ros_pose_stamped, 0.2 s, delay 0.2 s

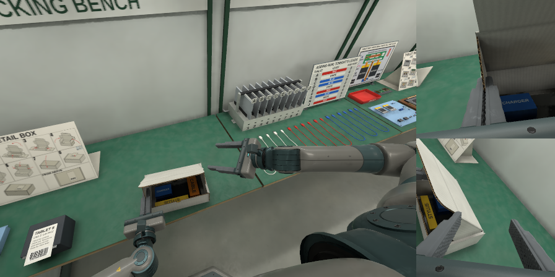R 503 -194 250, 66 56 -50, 74 -61 28, 85. L 525 101 109, 98 -7 -19, -7 -100 1, 2. Base. Camera 129 -28 773, 65 -24 -72, -34 -94 0
right_pose: {position: {x: 0.5034, y: -0.1941, z: 0.2496}, orientation: {x: -0.752, y: -0.429, z: -0.491, w: 0.094}}
right_gripper: {position: 0.0854}
left_pose: {position: {x: 0.5252, y: 0.1005, z: 0.1092}, orientation: {x: 0.772, y: -0.025, z: 0.634, w: 0.028}}
left_gripper: {position: 0.0022}
base: {forward: 0.0000, left: 0.0000, turn_left: 0.000}

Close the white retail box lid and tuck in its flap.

right_pose: {position: {x: 0.5189, y: -0.1463, z: 0.2810}, orientation: {x: -0.754, y: -0.557, z: -0.340, w: 0.073}}
left_pose: {position: {x: 0.5249, y: 0.0997, z: 0.1091}, orientation: {x: 0.772, y: -0.026, z: 0.634, w: 0.032}}
left_gripper: {position: 0.0004}
base: {forward: -0.0001, left: 0.0001, turn_left: 0.000}
